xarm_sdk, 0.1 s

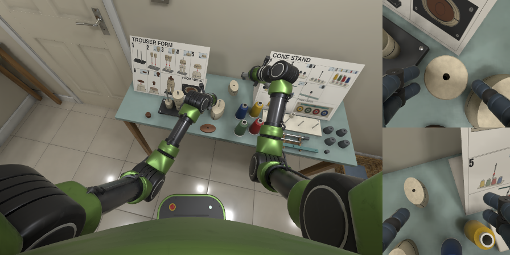R 688 -310 946, 48 -21 -85, -39 -92 0, 91, tips 0 -55 145, 12 54 147, -12 53 147. L 619 -52 849, 46 15 -88, 31 -95 0, 64, tips 0 40 145, 12 -41 147, -12 -40 146. Base. Camera 98 -1 1595, 46 0 -89, 1 -100 0
right.set_servo_cartesian([687.7, -310.0, 945.7, 179.8, -31.7, -23.1])
right.set_gripper_position(615)
right.move_thumb(0.0, -54.9, 145.1)
right.move_index(11.5, 53.6, 146.7)
right.move_middle(-11.5, 53.3, 146.6)
left.set_servo_cartesian([618.9, -52.3, 848.7, -179.8, -28.9, 17.9])
left.set_gripper_position(429)
left.move_thumb(0.0, 40.5, 145.3)
left.move_index(11.5, -40.6, 146.7)
left.move_middle(-11.5, -39.9, 146.4)
base.move(0.0, 0.0, 0.0)

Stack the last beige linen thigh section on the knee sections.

right.set_servo_cartesian([687.6, -310.0, 945.7, 179.8, -31.7, -23.1])
right.set_gripper_position(619)
right.move_thumb(0.0, -55.1, 145.1)
right.move_index(11.5, 54.0, 146.7)
right.move_middle(-11.5, 53.7, 146.5)
left.set_servo_cartesian([626.8, -50.0, 831.8, -179.9, -29.0, 17.9])
left.set_gripper_position(370)
left.move_thumb(0.0, 35.5, 145.3)
left.move_index(11.5, -35.6, 146.7)
left.move_middle(-11.5, -34.9, 146.4)
